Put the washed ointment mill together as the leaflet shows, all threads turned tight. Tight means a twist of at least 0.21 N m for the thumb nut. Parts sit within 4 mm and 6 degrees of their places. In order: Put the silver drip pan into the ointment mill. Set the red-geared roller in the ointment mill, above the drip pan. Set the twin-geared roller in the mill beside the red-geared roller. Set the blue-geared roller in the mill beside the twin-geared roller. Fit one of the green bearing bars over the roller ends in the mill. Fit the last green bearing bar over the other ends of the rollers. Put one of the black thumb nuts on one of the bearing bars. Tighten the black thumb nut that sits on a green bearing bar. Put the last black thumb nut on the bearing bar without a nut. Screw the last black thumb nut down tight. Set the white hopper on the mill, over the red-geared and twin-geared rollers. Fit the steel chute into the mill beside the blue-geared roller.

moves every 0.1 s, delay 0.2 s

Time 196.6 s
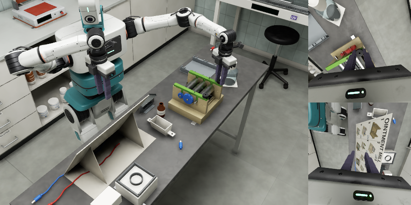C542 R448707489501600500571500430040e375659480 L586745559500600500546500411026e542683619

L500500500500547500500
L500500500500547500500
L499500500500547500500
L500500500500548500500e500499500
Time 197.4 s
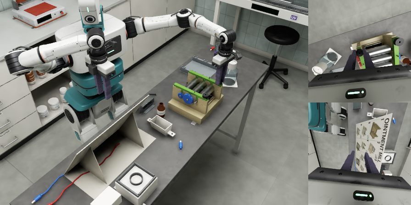C542 R448707489501600500571500430040e375659480 L586745559500600500421500438026e543684620

L499500500500546500500
L500500500500540500500
L500500500500532500500
L499500500501528500500
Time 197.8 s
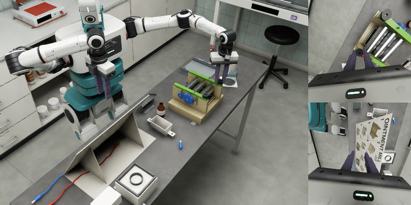C542 R448707489501600500571500430040e375659480 L586745559500600500400500503026e543685620

L499500500501528500500
L499500500500528500500
L499500500500528500500
L499500500500528500500
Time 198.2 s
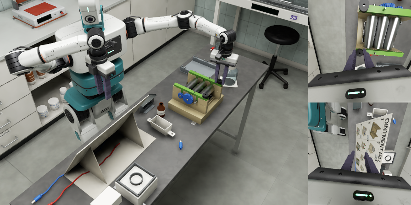C542 R448707489501600500571500430040e375659480 L586745559500600500412500547026e543686619

L499500500500528500500e500497499
L499500500500528500500
L499500500500527500500
L500500500500500500500
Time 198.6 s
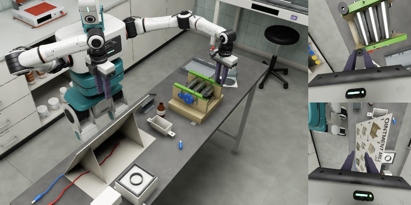C542 R448707489501600500571500430040e375659480 L586745559500600500438500578026e543686620

hold
hold
hold
hold
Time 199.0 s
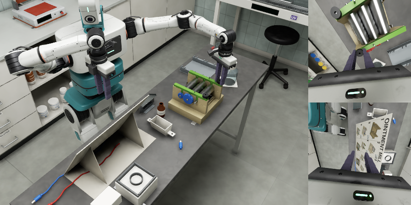C542 R448707489501600500571500430040e375659480 L586745559500600500447500585026e543686620

L500500500500500500500
L500500500500510500500
L500500500500522500500
L500500500500529500500
L500500500500531500500
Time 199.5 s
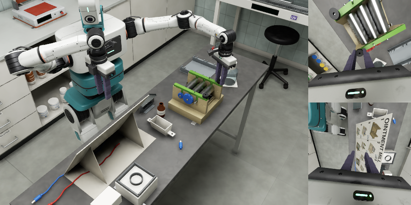C542 R448707489501600500571500430040e375659480 L586745559500600500455500589026e543686620

L500500500500531500500
L500500500500530500500
L500500500500530500500
L500500500500528499500
